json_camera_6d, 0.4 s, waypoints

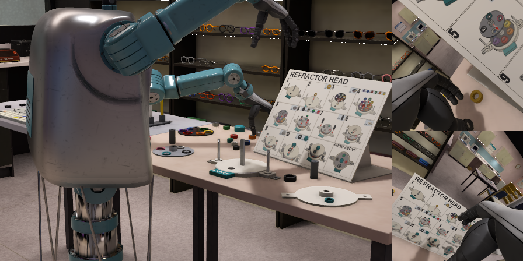R 219 -249 1703, 0 98 21, 94 -7 32, 96, tips 15 -12 123, 21 106 124, 4 106 125. L 225 0 2068, 0 98 20, -92 8 -38, 40, tips 15 -19 124, 24 -74 125, 6 -74 125. Base. Camera 1340, 0 -98 -21
{"right": {"position": [0.219, -0.249, 1.703], "rotation": [-0.330, -0.196, 0.924, 0.944, -0.068, 0.323], "gripper": 0.096, "thumb": [0.015, -0.012, 0.123], "index": [0.021, 0.106, 0.124], "middle": [0.004, 0.106, 0.125]}, "left": {"position": [0.225, 0.000, 2.068], "rotation": [0.387, 0.187, -0.903, -0.922, 0.080, -0.379], "gripper": 0.040, "thumb": [0.015, -0.019, 0.124], "index": [0.024, -0.074, 0.125], "middle": [0.006, -0.074, 0.125]}, "base": [0.000, 0.000, 0.000]}

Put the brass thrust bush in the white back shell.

{"right": {"position": [0.219, -0.248, 1.703], "rotation": [-0.330, -0.196, 0.924, 0.944, -0.068, 0.323], "gripper": 0.096, "thumb": [0.015, -0.012, 0.123], "index": [0.021, 0.106, 0.124], "middle": [0.004, 0.106, 0.125]}, "left": {"position": [0.264, 0.002, 2.053], "rotation": [0.162, 0.203, -0.966, -0.987, 0.038, -0.158], "gripper": 0.039, "thumb": [0.015, -0.019, 0.124], "index": [0.024, -0.073, 0.126], "middle": [0.006, -0.074, 0.125]}, "base": [0.000, 0.000, 0.000]}
